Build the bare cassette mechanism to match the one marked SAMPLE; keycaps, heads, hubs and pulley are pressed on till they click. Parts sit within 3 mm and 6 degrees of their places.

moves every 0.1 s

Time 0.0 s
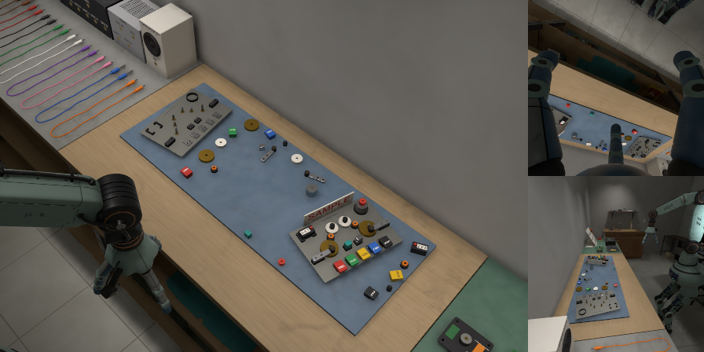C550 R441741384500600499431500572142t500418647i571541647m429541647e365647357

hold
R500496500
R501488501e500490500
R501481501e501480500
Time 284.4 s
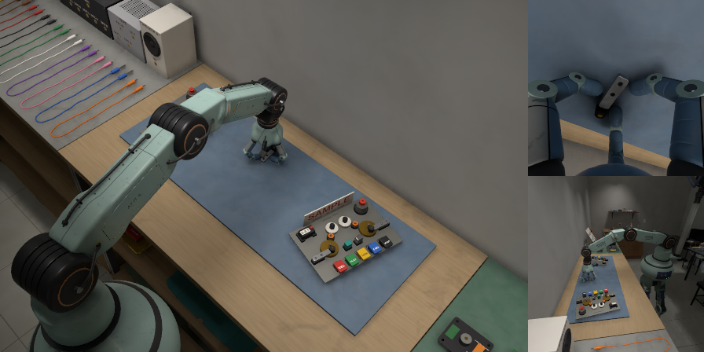C550 R505805523499600503421497562036t500474632i522513633m477513632e457712457

hold
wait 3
Rt500505500i496498500m504498500
R500501500
Ri496497500m504498500
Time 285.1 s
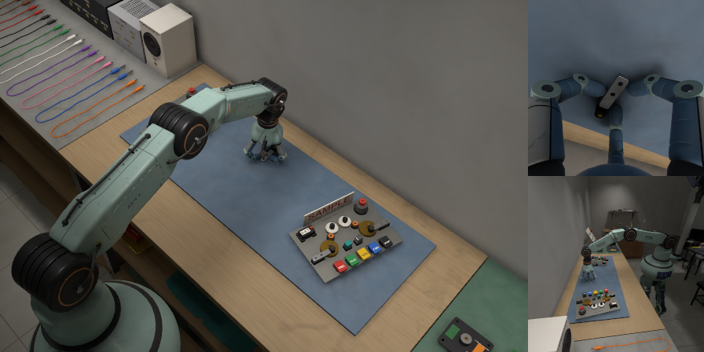C550 R505806524499600503421497562029t500478632i520511633m480511632e457712457

Rt500503500i496497500m504498500
R500502500i496498500m504498500
Rt500503500i496498500m504498500
Rt500503500i496498500m504497500
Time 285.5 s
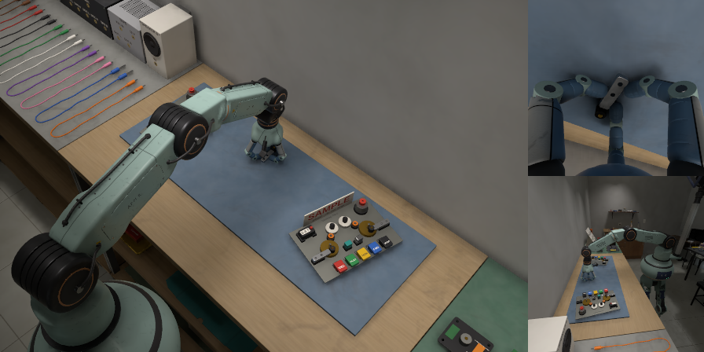C550 R505806523499600503421497562022t500480632i516509632m484509632e457712457

R500501501t500503500i496498500m504497500
Rt500499500i498499500m504497500
Ri501500500m504497500
Rm505497499
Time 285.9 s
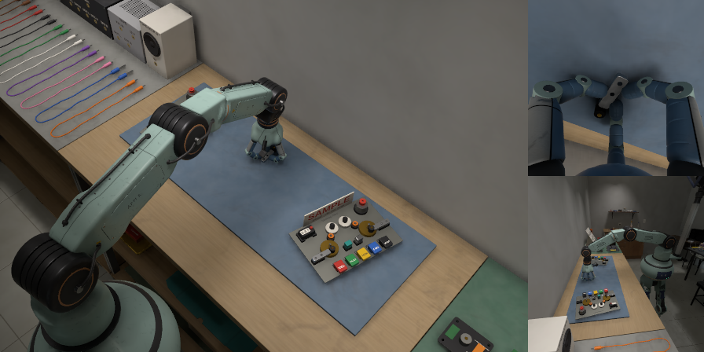C550 R505806524499600503421497562018t500480632i514508633m488507633e457712457

Rm502498500
Rt500503499i496498498m502498498
Rt500504499i494497497m503498497
hold
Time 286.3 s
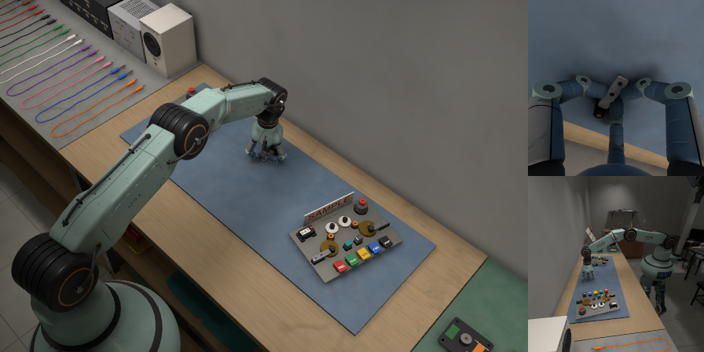C550 R505806524499600503421497562014t500480632i511507631m490507632e457712457

R500501500t500504499i497498499m503497498
Ri499498500
Ri500497500
Rm501496498
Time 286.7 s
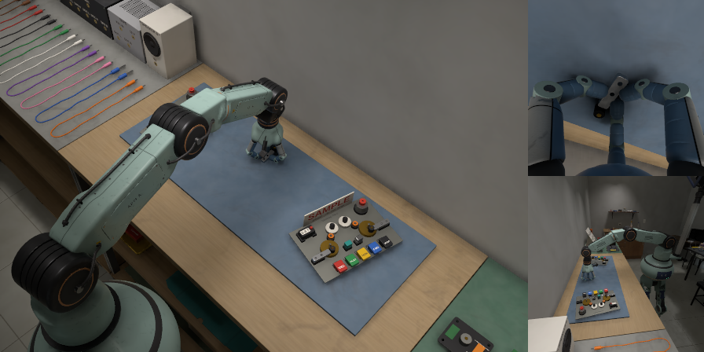C550 R505806524499600503421498562013t500481632i510507631m491507632e457712457

R500497500500502500500
R500492500499506500500
R504488497499516500500
R511488492498531500500
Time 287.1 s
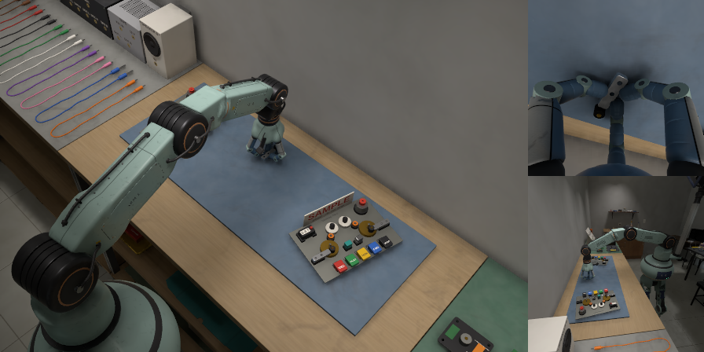C550 R506802523500600502433498575013t500481632i511507632m491507632e456711457

R516490488498542500500
R517492489498546500500
R515493490497547500500t500504498i500497499m500496499
R514493490497548499500
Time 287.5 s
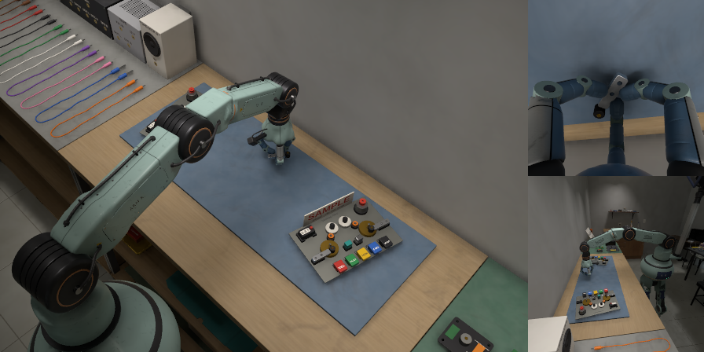C550 R513799518500600498496502600013t500481632i511507632m491507632e460712455

R512493491498547498500
R512492491498547497500
R512493492498546497500
R512493492498547497500
